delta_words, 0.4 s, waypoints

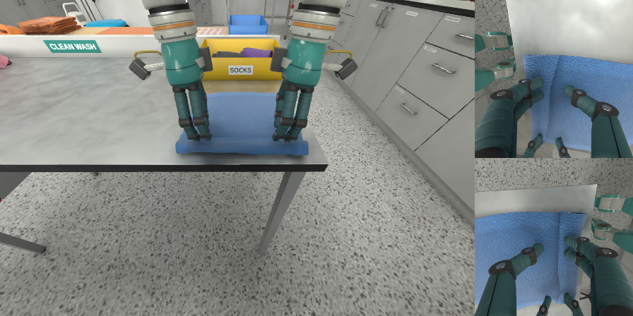R 88 206 269, -10 99 -11, -1 -11 -99, 31, tips 0 -24 145, 12 23 146, -12 23 147. L -70 207 270, 11 99 -12, -2 12 99, 30, tips 0 24 146, 12 -23 147, -12 -23 147. Base. Head 0 48. Camera 1037, 0 74 67, 100 0 0

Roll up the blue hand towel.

R up 5 away 3 tipaway 5 ccw 1 open 1t500500500i500500500m500500500 L up 4 away 2 tipaway 5 cw 1 open 1t500501500i500499500m500500500 B500500500 E500500
